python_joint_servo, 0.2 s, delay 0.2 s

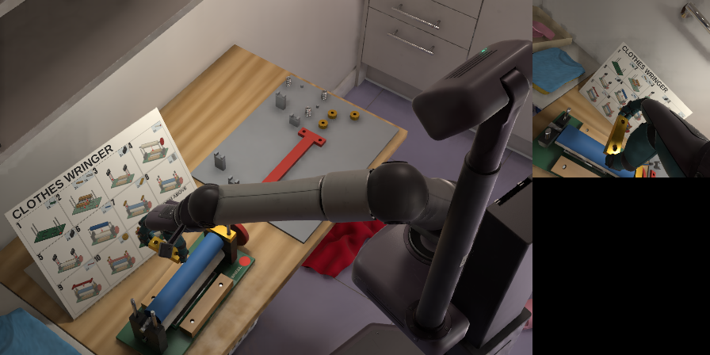R joints -98 40 -54 93 15 31 30, 386 461 235, 0 0 -100, 95 33 0, 70, tips 15 4 125, 24 89 125, 6 90 125, -10 43 56, -22 42 51. Torso joints 709. Base. Camera -411 837 1534, 49 -39 -78, -62 -78 0
arm.servo_j([-1.718, 0.700, -0.937, 1.631, 0.270, 0.533, 0.531])
arm.gripper.move(0.070)
arm.move_thumb(0.015, 0.004, 0.125)
arm.move_index(0.024, 0.089, 0.125)
arm.move_middle(0.006, 0.090, 0.125)
arm.move_ring(-0.010, 0.043, 0.056)
arm.move_little(-0.022, 0.042, 0.051)
torso.move(0.709)
base.move(0.000, 0.000, 0.000)

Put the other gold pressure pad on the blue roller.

arm.servo_j([-1.778, 0.873, -0.937, 1.392, 0.296, 0.680, 0.698])
arm.gripper.move(0.055)
arm.move_thumb(0.017, 0.040, 0.120)
arm.move_index(0.023, 0.071, 0.124)
arm.move_middle(0.006, 0.073, 0.123)
arm.move_ring(-0.011, 0.042, 0.056)
arm.move_little(-0.021, 0.042, 0.051)
